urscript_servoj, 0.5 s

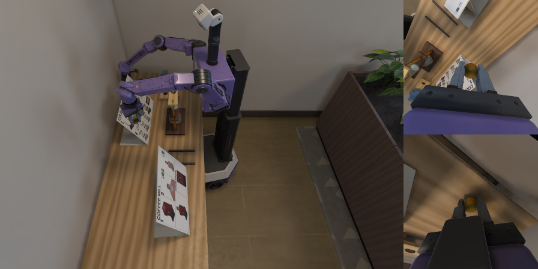R joints 87 40 47 50 -41 -65 -15, 590 -438 748, 0 0 -100, 56 -83 0, 29. L joints 158 19 15 87 3 -90 -30, 527 271 1142, 0 0 -100, 94 34 0, 29. Torso joints 747. Base. Camera 416 1130 2109, -17 -58 -80, -97 23 4
servoj([1.5269, 0.7062, 0.8214, 0.8781, -0.7240, -1.1410, -0.2673]) # right
rq_move(176) # right
servoj([2.7514, 0.3387, 0.2551, 1.5206, 0.0490, -1.5783, -0.5297]) # left
rq_move(176) # left
set_torso([0.747])
set_base([0.000, 0.000, 0.0000])

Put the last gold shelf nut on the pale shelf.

servoj([1.8627, 0.9092, 0.7830, 1.3017, -0.8482, -1.2984, -0.2525]) # right
rq_move(205) # right
servoj([2.7528, 0.3394, 0.2547, 1.5238, 0.0471, -1.5754, -0.5301]) # left
rq_move(205) # left
set_torso([0.748])
set_base([0.000, 0.000, 0.0006])
